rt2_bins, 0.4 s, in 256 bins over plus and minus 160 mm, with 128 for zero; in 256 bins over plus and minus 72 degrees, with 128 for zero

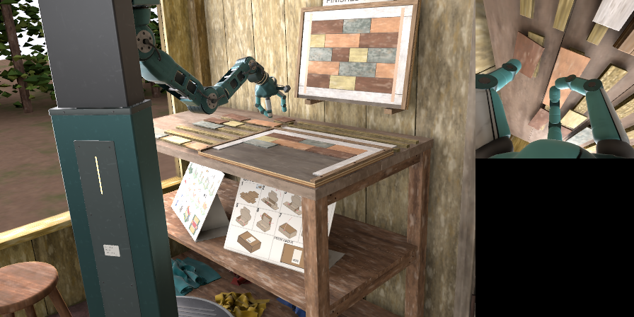R 674 -239 47, 27 -2 -96, -69 69 -20, 42, tips 0 -68 153, 8 5 145, -8 4 145. Base. Camera -1157 -704 452, 91 31 -29, 30 -95 -8

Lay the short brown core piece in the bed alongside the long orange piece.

0 134 124 123 127 126 128 188 128 127 128 126 127 127 129 127 128 128 128 128
